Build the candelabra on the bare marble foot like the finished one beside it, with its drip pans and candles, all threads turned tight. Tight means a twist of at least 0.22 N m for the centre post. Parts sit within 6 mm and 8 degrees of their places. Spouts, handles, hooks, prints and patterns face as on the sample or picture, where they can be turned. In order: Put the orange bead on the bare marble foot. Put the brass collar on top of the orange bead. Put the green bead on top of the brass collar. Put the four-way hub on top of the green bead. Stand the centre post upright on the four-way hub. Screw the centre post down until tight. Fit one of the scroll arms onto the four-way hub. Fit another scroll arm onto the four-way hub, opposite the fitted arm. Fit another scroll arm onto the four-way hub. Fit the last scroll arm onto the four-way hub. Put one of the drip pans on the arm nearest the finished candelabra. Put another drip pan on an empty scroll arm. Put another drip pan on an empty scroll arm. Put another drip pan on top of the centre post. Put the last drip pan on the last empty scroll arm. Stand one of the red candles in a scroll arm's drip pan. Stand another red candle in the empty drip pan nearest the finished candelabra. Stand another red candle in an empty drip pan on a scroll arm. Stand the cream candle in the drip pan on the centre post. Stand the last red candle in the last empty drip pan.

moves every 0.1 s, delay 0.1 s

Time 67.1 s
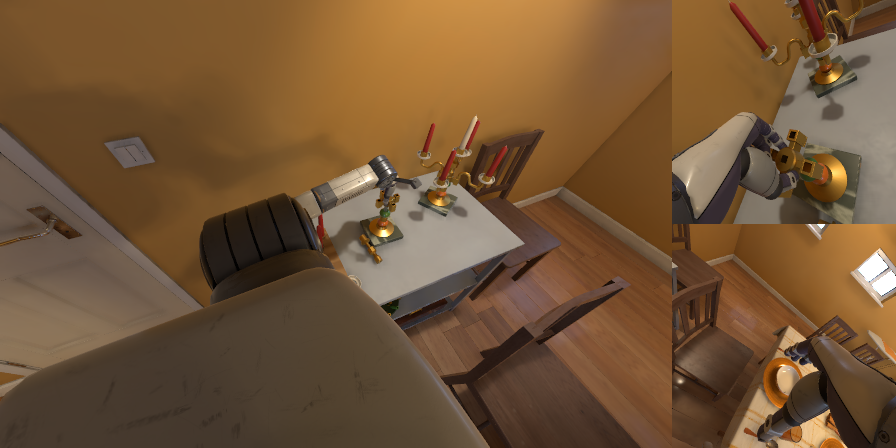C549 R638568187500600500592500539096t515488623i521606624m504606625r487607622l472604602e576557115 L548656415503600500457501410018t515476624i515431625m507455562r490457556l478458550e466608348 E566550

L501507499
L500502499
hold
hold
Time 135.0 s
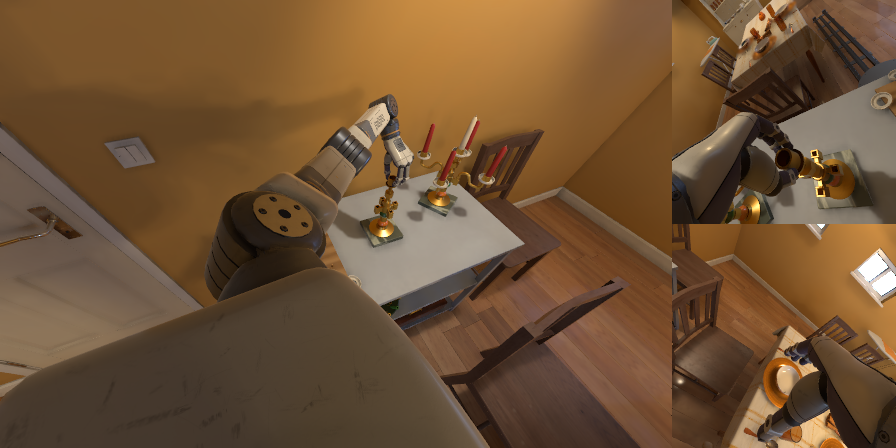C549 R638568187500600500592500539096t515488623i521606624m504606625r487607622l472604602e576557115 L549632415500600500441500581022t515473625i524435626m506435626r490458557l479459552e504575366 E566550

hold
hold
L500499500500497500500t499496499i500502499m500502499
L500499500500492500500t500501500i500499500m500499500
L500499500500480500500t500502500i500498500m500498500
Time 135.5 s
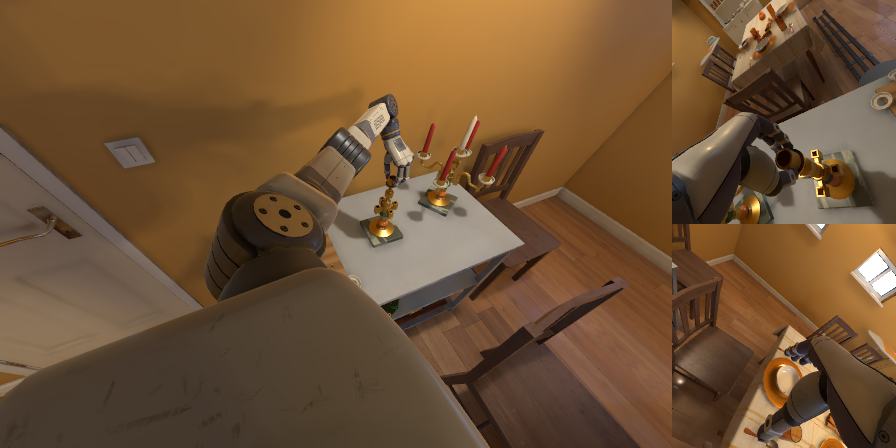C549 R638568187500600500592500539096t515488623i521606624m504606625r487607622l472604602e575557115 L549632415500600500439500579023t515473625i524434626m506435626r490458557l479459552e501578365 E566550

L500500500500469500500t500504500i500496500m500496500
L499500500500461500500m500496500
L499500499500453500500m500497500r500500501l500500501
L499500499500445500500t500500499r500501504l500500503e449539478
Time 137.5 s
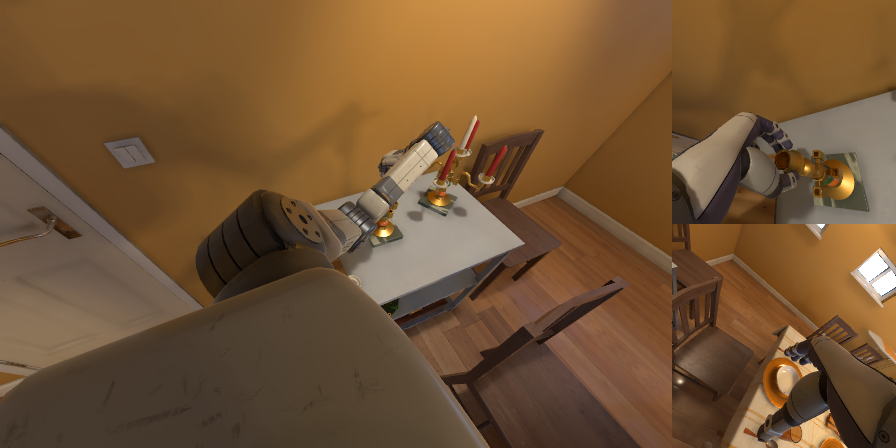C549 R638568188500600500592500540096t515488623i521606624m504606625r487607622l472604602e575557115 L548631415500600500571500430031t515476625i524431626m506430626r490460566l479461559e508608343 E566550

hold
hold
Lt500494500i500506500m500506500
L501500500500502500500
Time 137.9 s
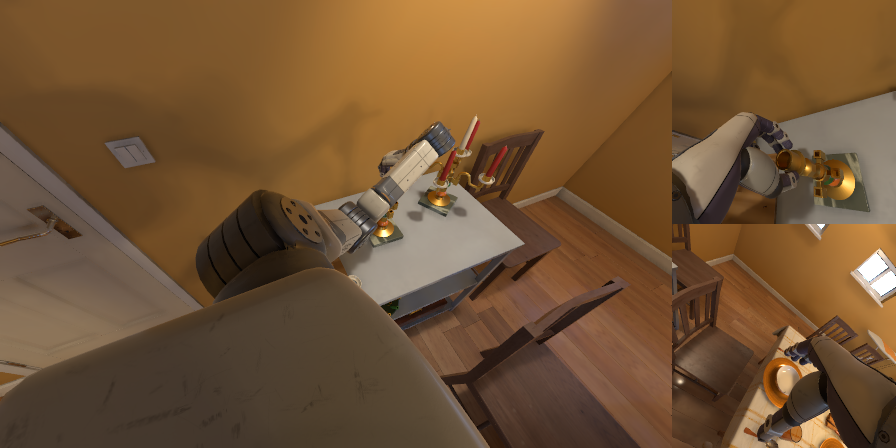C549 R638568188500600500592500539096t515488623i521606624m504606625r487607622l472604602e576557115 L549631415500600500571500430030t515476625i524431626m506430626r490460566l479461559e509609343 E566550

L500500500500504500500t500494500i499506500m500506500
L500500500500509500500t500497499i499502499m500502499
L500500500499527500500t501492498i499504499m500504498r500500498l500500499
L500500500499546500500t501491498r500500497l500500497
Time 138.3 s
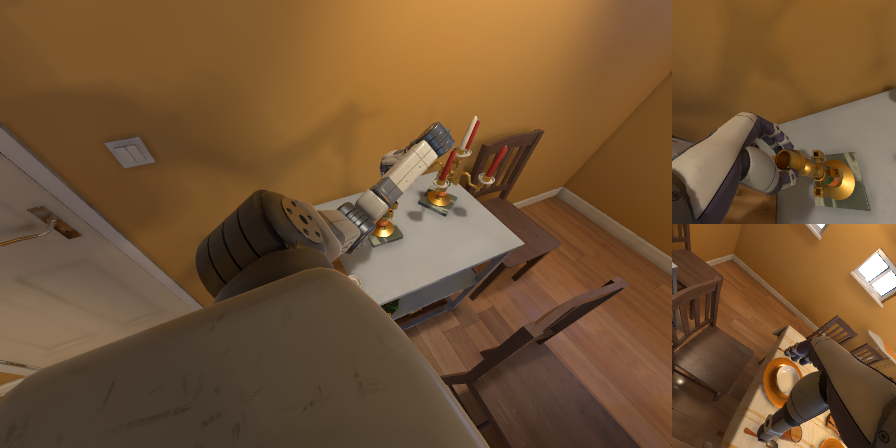C549 R638568187500600500592500539096t515488623i521606624m504606625r487607622l472604602e576557115 L549631415500600500565500424023t515473625i524435626m506434626r490460566l479461559e504610343 E566550

L499500500500557500500t500492498l501500497e443512503
L499500500501560500500t498492498i499504499r500500497
L500500500500561499500r500500497l501499498
L500500500499560499500
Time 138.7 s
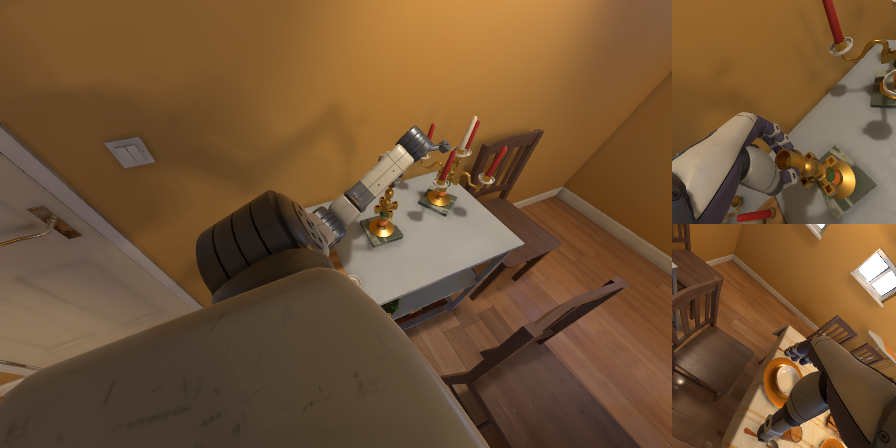C549 R638568188500600500592500540096t515488623i521606624m504606625r487607622l472604602e576557115 L549631415499600500495500400022t518472625i524435626m506435626r490460562l479461556e483613345 E566550

L500500501499561499500t495493498r500500497l500500498
L499500501500561499500t494493498i500504499r500499497l500500498
L498500501500560499500
L498500502500560499500
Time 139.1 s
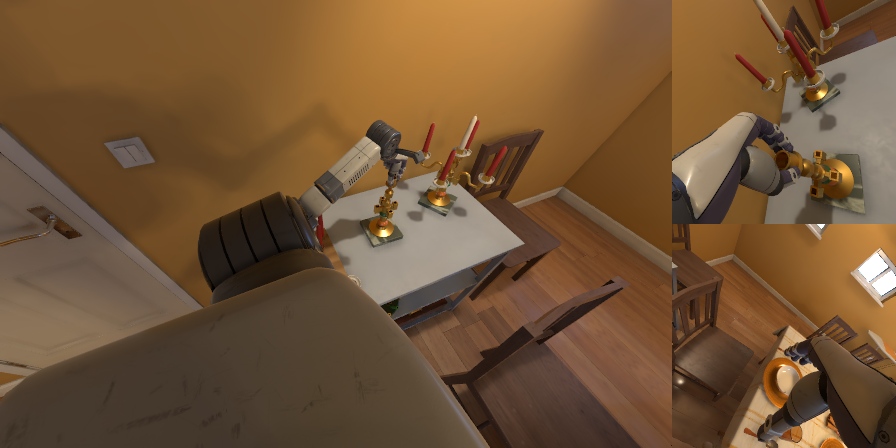C549 R638568188500600500592500539096t515488623i521606624m504606625r487607622l472604602e576557116 L549631415499600500424499435022t517472625i524437625m506434626r490460559l479460554e470606351 E566550

L499500503499561499500i500502499r499499499l500499499e511473523
L500500502499561499500
L500500501499560499500
L501499501499557499500
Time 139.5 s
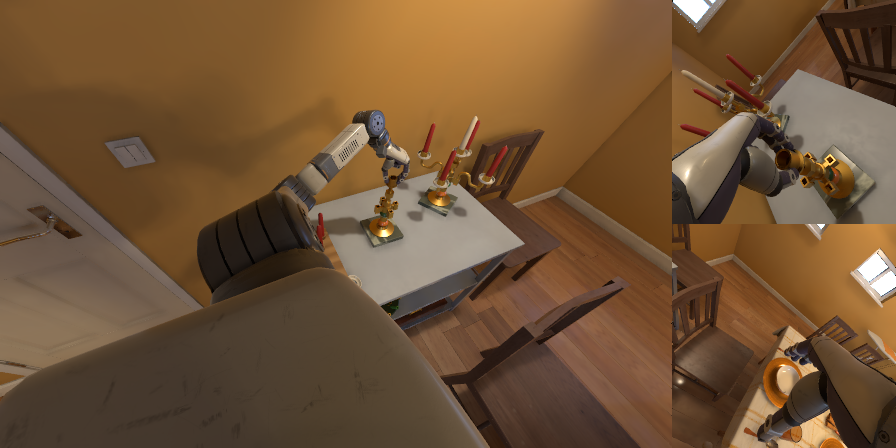C549 R638568187500600500592500539096t515488623i521606624m504606625r487607622l472604602e576557115 L549631415499600500401499511022t515473625i524435625m506435625r490459558l478459553e478595360 E566550

L501499500499538500500
L500499499500518500500
hold
hold
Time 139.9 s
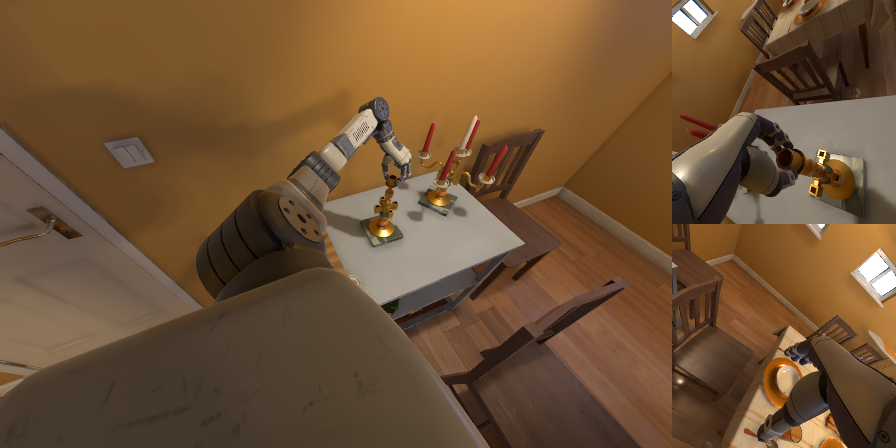C549 R638568187500600500592500539096t515488623i521606624m504606625r487607622l472604602e575557115 L548631415500600500415500552022t514473625i524434626m506436625r490459558l478459552e487588363 E566550

hold
L501499500500497500500t500496499i500503500m500501500
L500499499500494500500t500499500i500501500
L500499499500493500500t500502500i500498500m500498500
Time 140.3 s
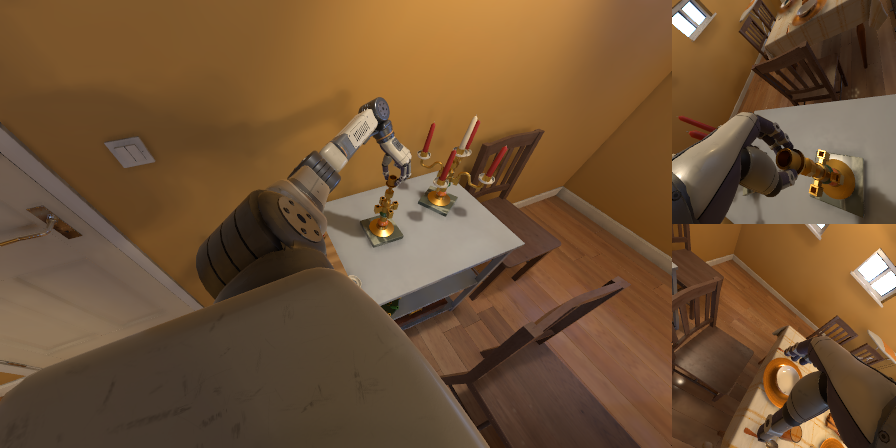C549 R638568187500600500592500540096t515488623i521606624m504606625r487607622l472604602e576557115 L549631415500600500414500550023t514473625i525435626m506435625r490459558l478459552e486589363 E566550

L500500500500493500500t500504500i500495500m500496500
L500500500t501508500i500490500m500490500r500500502l500501501
L500500500500498500500t501510500i499490500m500489500r500501504l501502503
Lt501507500l501502503
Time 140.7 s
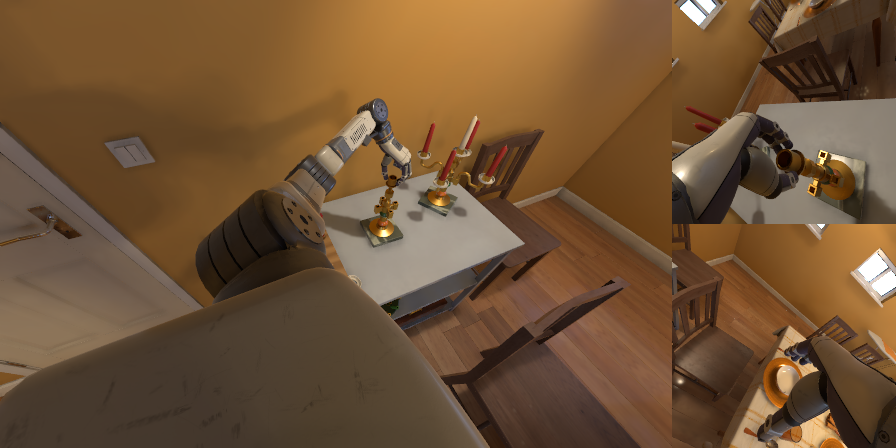C549 R638568188500600500592500539096t515488623i521606624m504606625r487607622l472604602e576557115 L549631415500600500410500544036t514479625i525427626m506428626r490459559l478460553e484590363 E566550

Lt501503500l501502503
Lr500500502l500500502
Lr500500502l500500502
Lr500500502
L499501500r500500502l501500502
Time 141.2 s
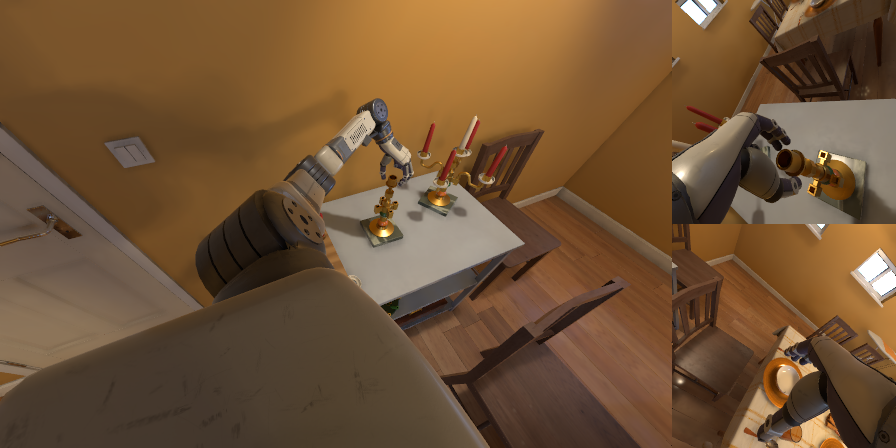C549 R638568187500600500592500539096t515488623i521606624m504606625r487607622l472604602e576557115 L549631415500600500410500543046t515484625i524423626m506423625r490460563l478461558e484590362 E566550

Lr500500502
Lr500500502
Ll500499501
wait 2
L501490499504498501500
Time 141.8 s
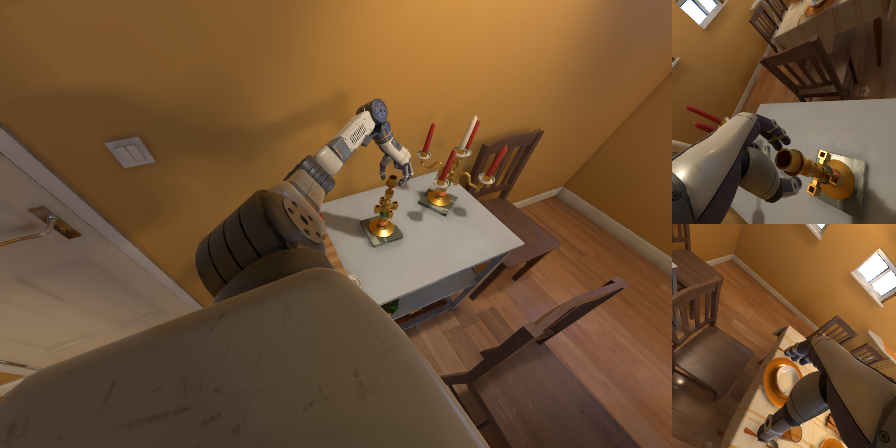C549 R638568187500600500592500539096t515488623i521606624m504606625r487607622l472604602e576557115 L548631415500600500410500543046t515484625i524423626m506423625r490460566l479461560e484590362 E566550

L502481498508495502500
L503481496512492502500
L504490494515490503500
L505497492516489503500
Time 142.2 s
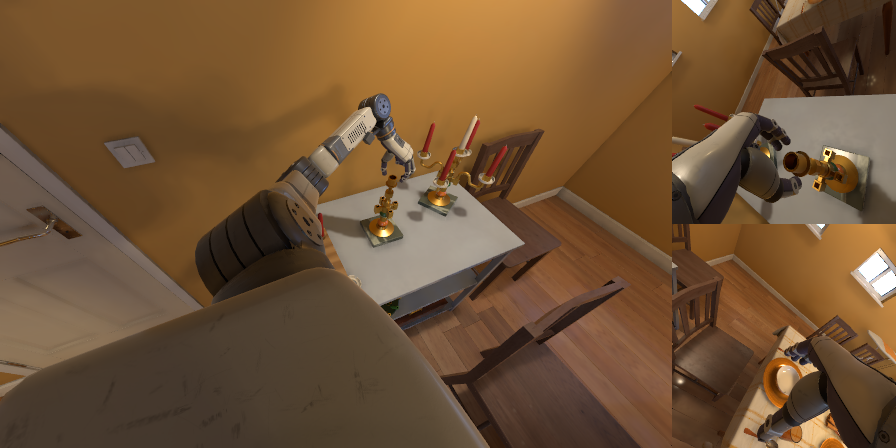C549 R638568188500600500592500540096t515488623i521606624m504606625r487607622l472604602e576557115 L549626414497599511407493536046t515484625i524423626m506423625r490460566l479461560e476592361 E566550

L506499493517489503500
L505501494517489503500
L505501495517489503500
L505502495516489503500
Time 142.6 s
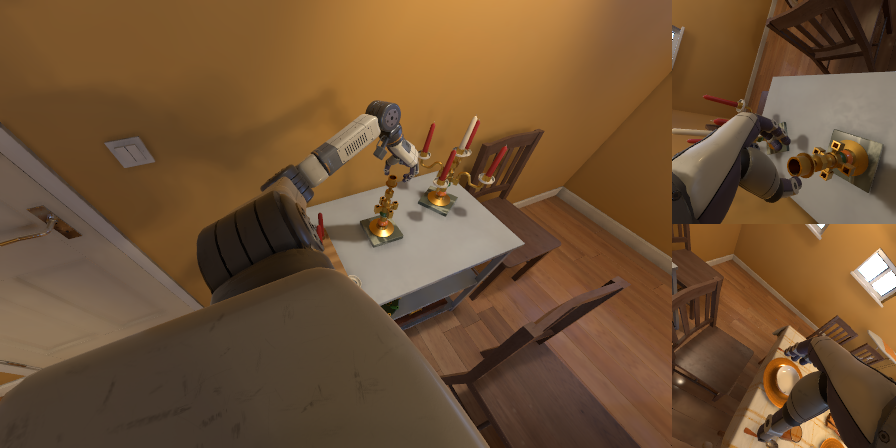C549 R638568187500600500592500539096t515488623i521606624m504606625r487607622l472604602e576557115 L551625413489594533403482519046t515484625i524423626m506423625r490460566l479461560e469595359 E566550

L505502495517489504500e497509493
L506504494517489504500
L506506494517489504500
L506508494517489504500
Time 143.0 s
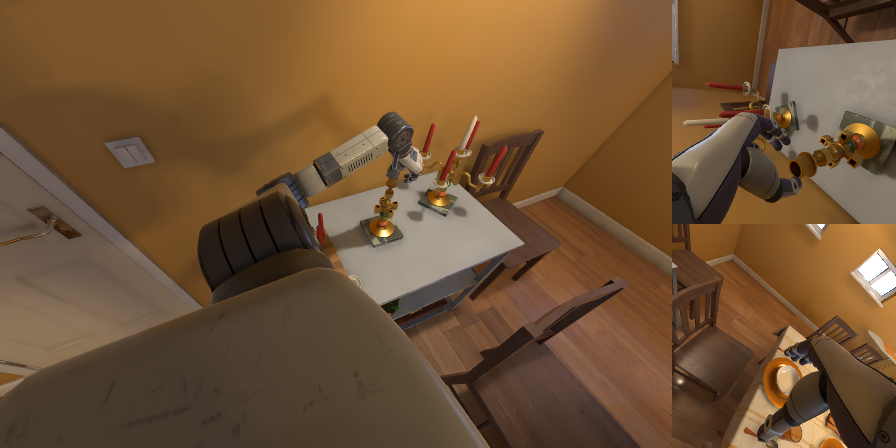C549 R638568188500600500592500539096t515488623i521606624m504606625r487607622l472604602e576557115 L553626411477582553403475496046t515484625i524423626m506423625r490460566l479461560e469599356 E566550

L505508495517489503500
L505509495517489503500
L505510496517489504500
L506512496517489504500
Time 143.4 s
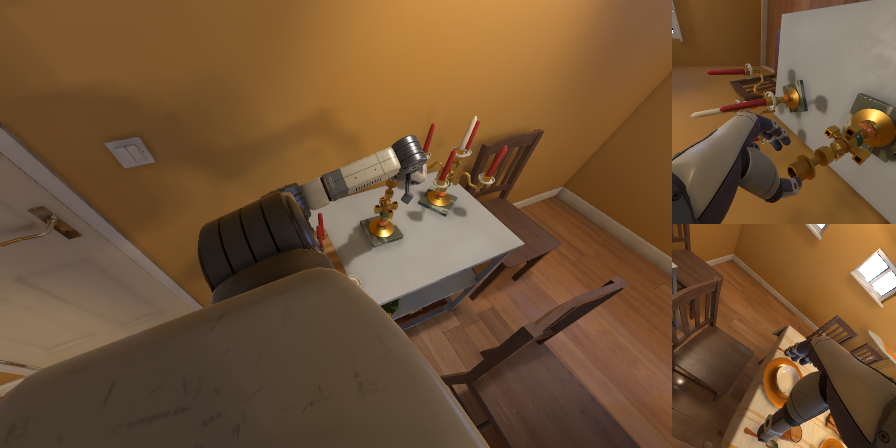C549 R638568187500600500592500539096t515488623i521606624m504606625r487607622l472604602e576557115 L554629410466569564406474478046t515484625i524423626m506423625r490460566l479461560e472604352 E566550

L506513496517489504500
L505514496517489504500
L505515496517489504500
L505516496517489504500
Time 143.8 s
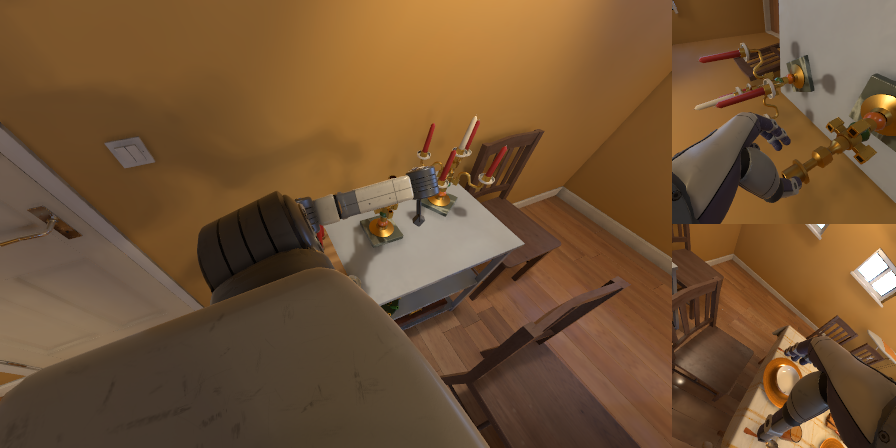C549 R638568187500600500592500539096t515488623i521606624m504606625r487607622l472604602e576557115 L556633409453551572412477459046t515484625i524423626m506423625r490460566l479461560e479610347 E566550

L506518496518489504500
L506518497518489504500
L506519497517489503500
L505519497517489503500
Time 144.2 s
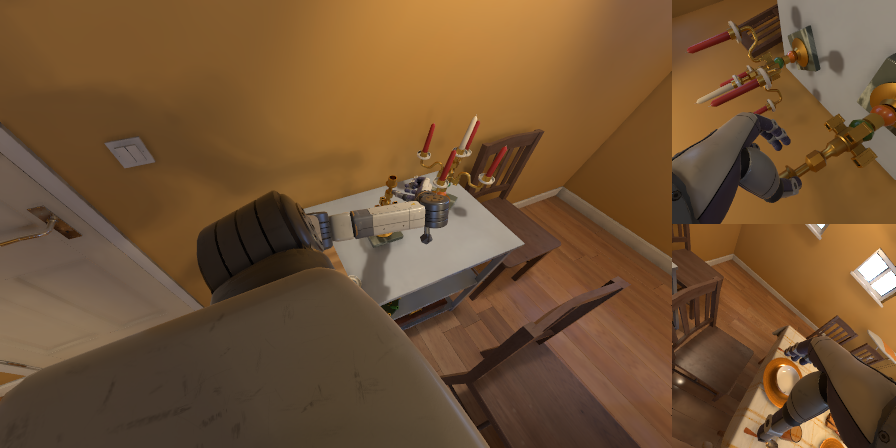C549 R638568188500600500592500539096t515488623i521606624m504606625r487607622l472604602e576557115 L557640407438530573422486439046t515484625i524423626m506423625r490460566l479461560e488616341 E566550

L505519497517489504500
L505518498517489504500
L506517498516490504500
L504511498510494502500
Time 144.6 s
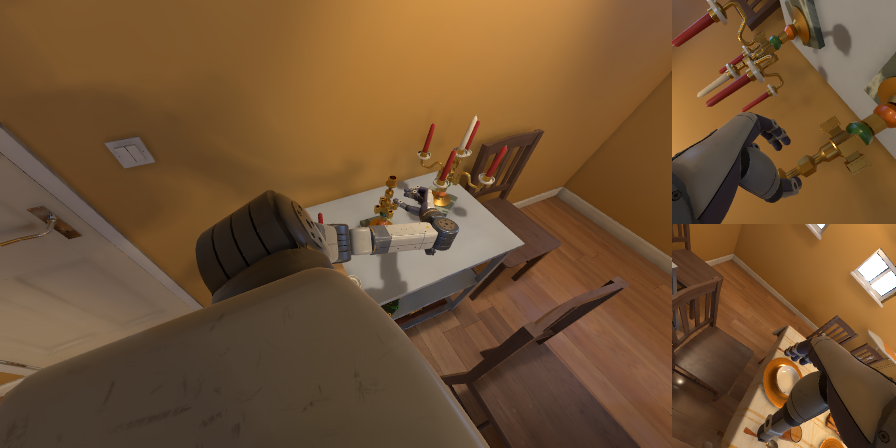C549 R638568187500600500592500539096t515488623i521606624m504606625r487607622l472604602e576557115 L559646406428512568431496427046t515484625i524423626m506423625r490460566l479461560e502618335 E566550

hold
hold
L498500500500500500500
hold
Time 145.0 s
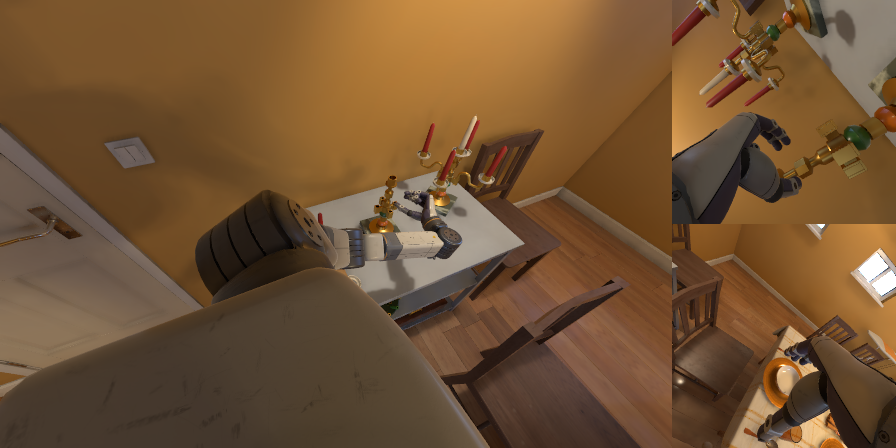C549 R638568188500600500592500540096t515488623i521606624m504606625r487607622l472604602e576557115 L559648405425507566434500425046t515484625i524423626m506423625r490460566l479461560e504618334 E566550

L500500500
L497500504t500499500i500501500m501501500
L490501510
L483502514
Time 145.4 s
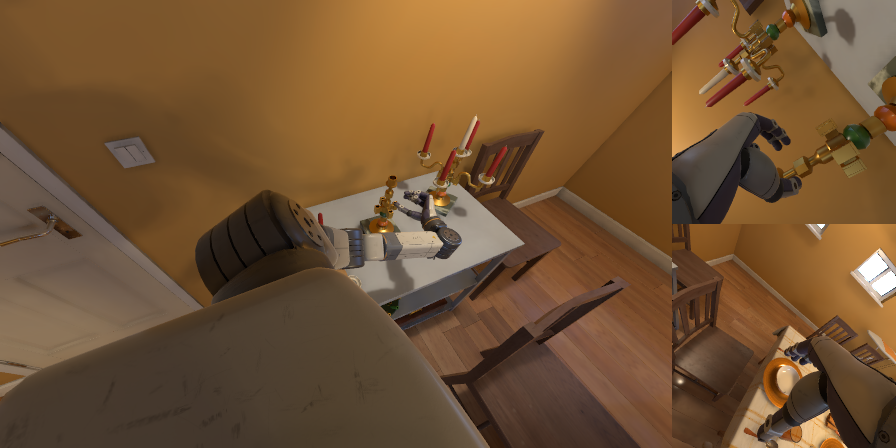C549 R638568188500600500592500539096t515488623i521606624m504606625r487607622l472604602e575557115 L558648406425507566434500425046t515484625i524423626m506423625r490460566l479461560e503617335 E566550

L481502515
L483502514
L486501513
L490500509
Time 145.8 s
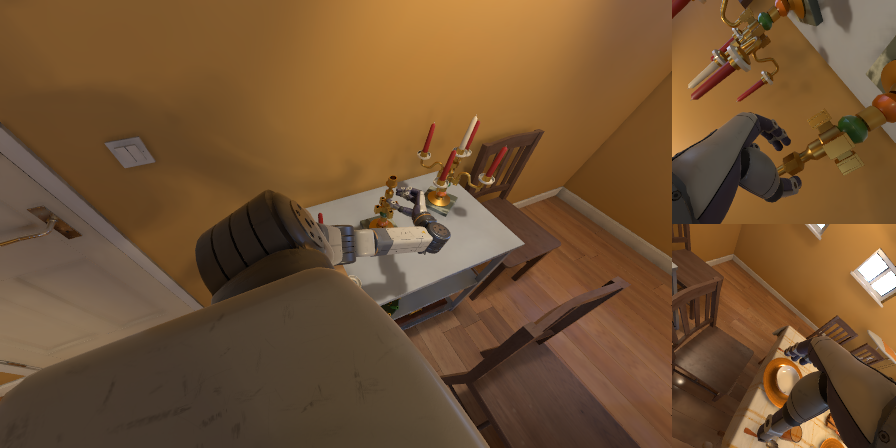C549 R638568187500600500592500539096t515488623i521606624m504606625r487607622l472604602e576557115 L552648412425507566434500425045t515483625i524424626m507424625r490460566l479461560e498617337 E566550

hold
hold
L500500500
hold
Lt500495500i500506500m500505500
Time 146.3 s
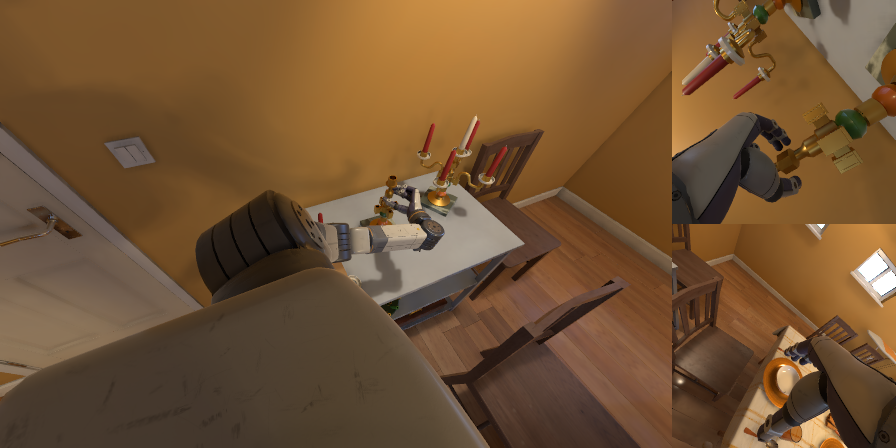C549 R638568187500600500592500539096t515488623i521606624m504606625r487607622l472604602e576557115 L550649414425507566434500425044t515483625i524424626m507424625r490460566l479461560e496617338 E566550

hold
Lt500494500i500506500m500505500
Lt500495500i500506500m500505500
Lt500495500i500506500m500505500
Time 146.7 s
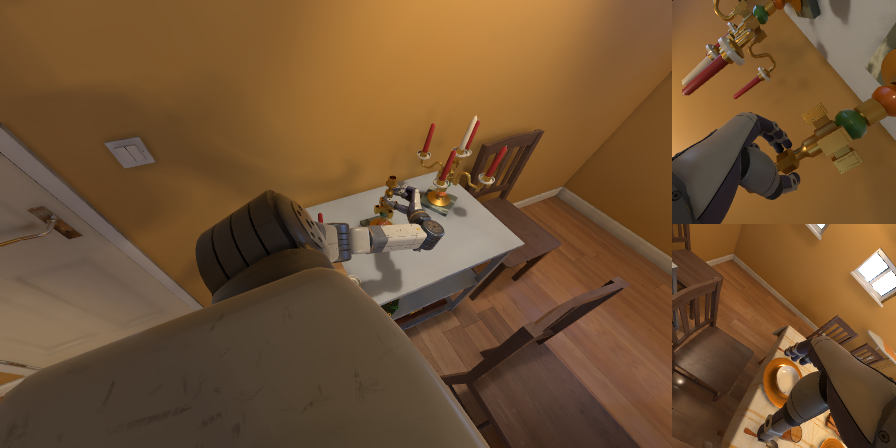C549 R638568187500600500592500539096t515488623i521606624m504606625r487607622l472604602e576557115 L550649414425507566434500425032t515477625i524431626m507430625r490460566l479461560e496617338 E566550

Lt500495500i500502500m500505500
Lt500499499i500503499m500501499
Lt501484496i499510497m499507497r500500499l500500499
Lt503470489i498518495m499514494r500500497l500500497
Lt505460482i497523492m499520491l501500497
L500500500500501500500t505461483m499519492r500500497
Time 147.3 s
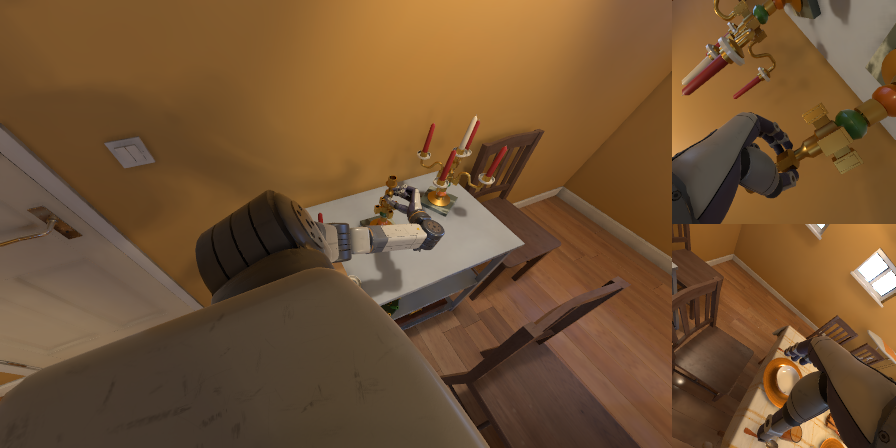C549 R638568187500600500592500539096t515488623i521606624m504606625r487607622l472604602e576557115 L550649414425507566434500425026t515473624i524433626m506433625r490460564l478461558e497617338 E566550

L499500499500507500500m499519492r500500497l501499498
L498500498500514500500l501500498
L497500498500518501500r500500497l500500498
L497500498500519500500l500500498
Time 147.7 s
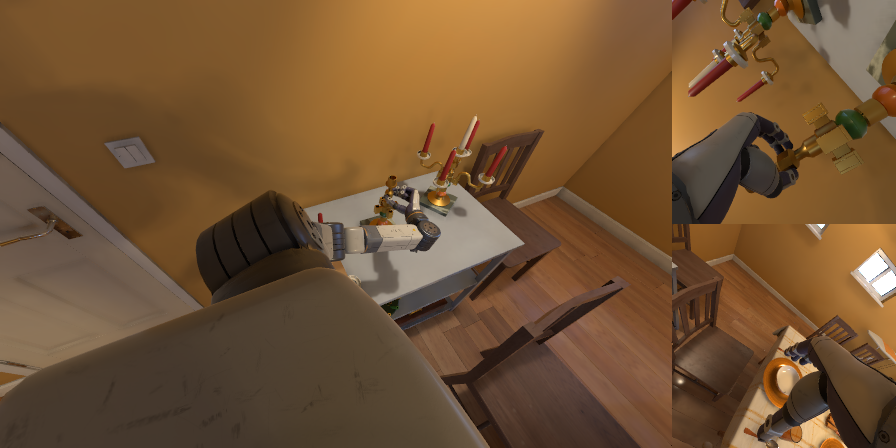C549 R638568188500600500592500540096t515488623i521606624m504606625r487607622l472604602e575557115 L550648414433507574426500433025t515473624i524433626m507433625r490460561l479460555e487617340 E566550

L496500498500519500500r500499497l500500498
L496500499500519500500
L496501499500519501500i496523491m498520491r500499498l500499498
L496500499500518500500
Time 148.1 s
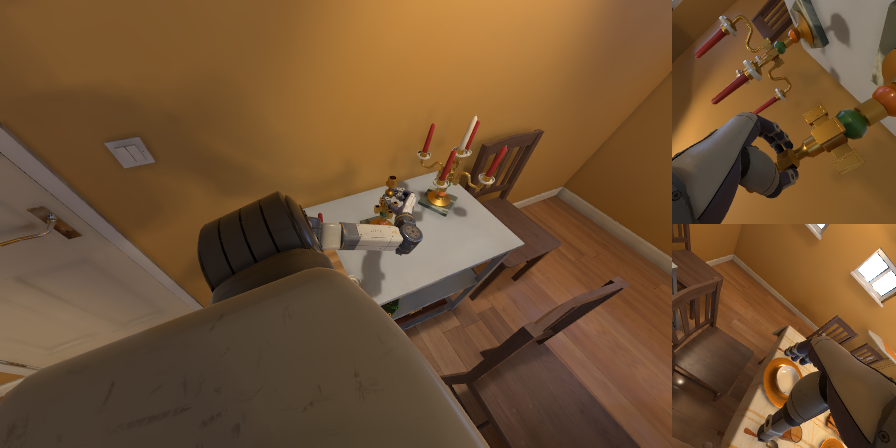C549 R638568188500600500592500539096t515488623i521606624m504606625r487607622l472604602e575557115 L549648413454507589411500454025t515473624i524433626m507432625r490459558l479460553e473613344 E566550

L496500499500518500500e471480515
L496500500500518500500r500499499l500499499
L497499500500512500500
hold
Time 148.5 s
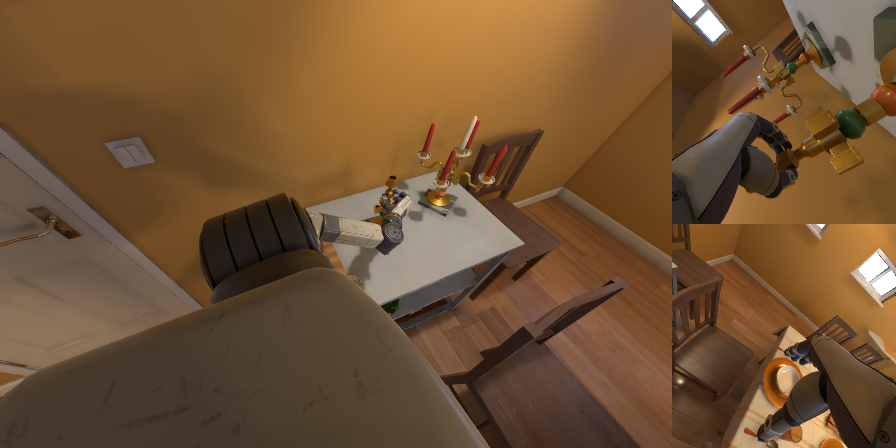C549 R638568187500600500592500539096t515488623i521606624m504606625r487607622l472604602e576557115 L549649413476507597403499476025t514472624i522432626m505432626r490458557l478459551e463606349 E566550

Li498524491r499499499
hold
hold
hold
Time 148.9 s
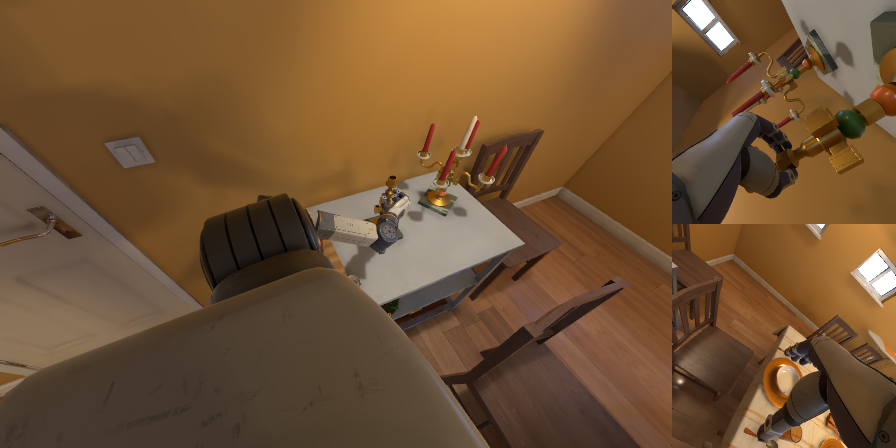C549 R638568187500600500592500539096t515488623i521606624m504606625r487607622l472604602e575557115 L549649413477507597403499477025t515472624i522432626m505432626r490458556l478458551e463606349 E566550

L499499501501508499500
L497499501501514499500
L496499501500518500500
L496499501500519500500t504464484m500521490r500499500
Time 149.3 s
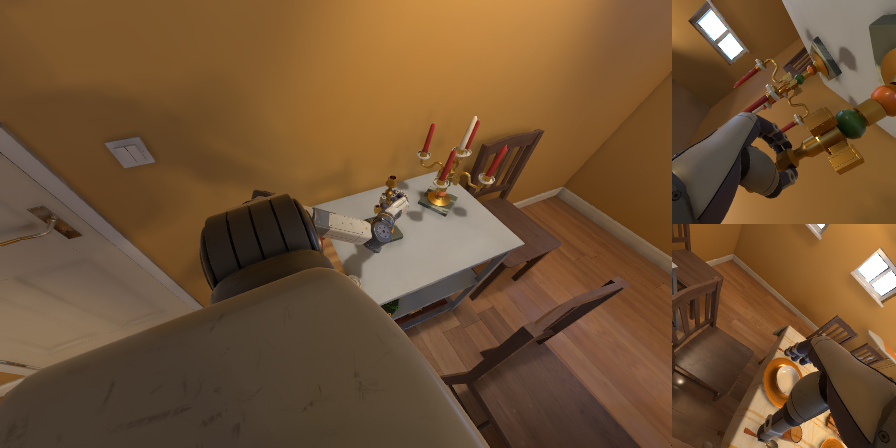C549 R638568188500600500592500540096t515488623i521606624m504606625r487607622l472604602e576557115 L548649413491507599400500491025t515472624i522432626m506432626r490457556l478458551e459601352 E566550

L497499502500519500500
L497500502500518500500
L498500503500512500500
hold
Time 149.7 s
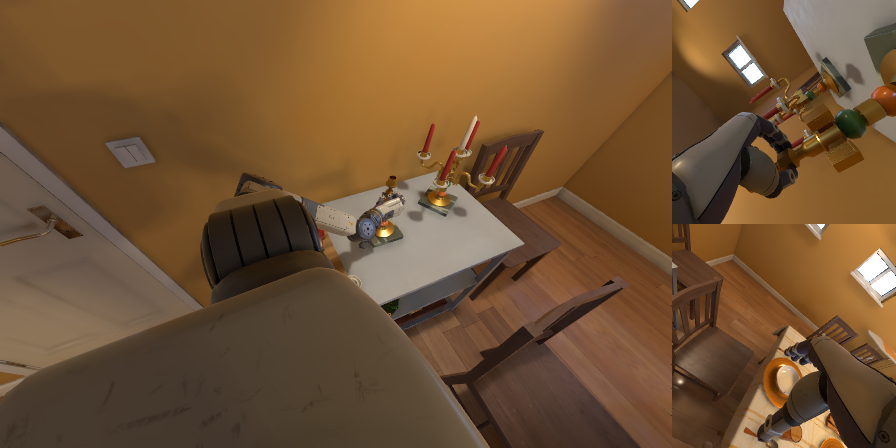C549 R638568188500600500592500539096t515488623i521606624m504606625r487607622l472604602e576557116 L548648413512507599401500512025t515471624i522432626m507432626r490457556l478458551e454594355 E566550

hold
hold
L499500503500506500500
L498500503500510500500
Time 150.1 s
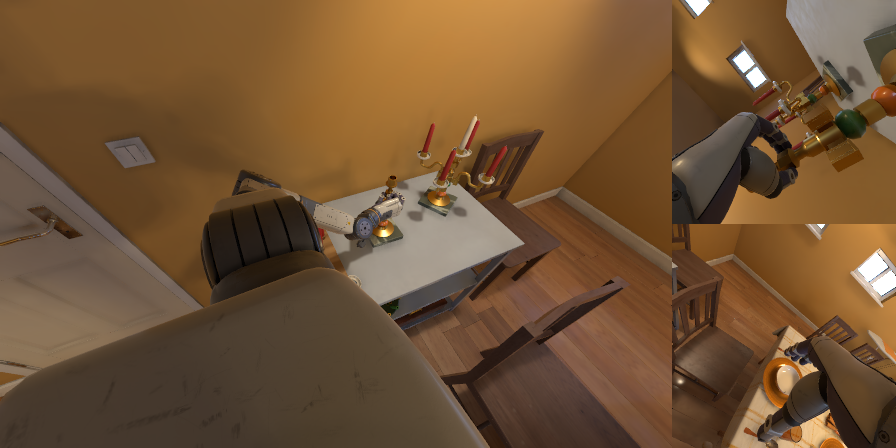C549 R638568188500600500592500539096t515488623i521606624m504606625r487607622l472604602e576557116 L548648413514507599401500514025t515472624i522432626m507432626r490457556l478458551e453593356 E566550

L498500503500513500500
L498500503500513500500
hold
Lt503465485m498522489
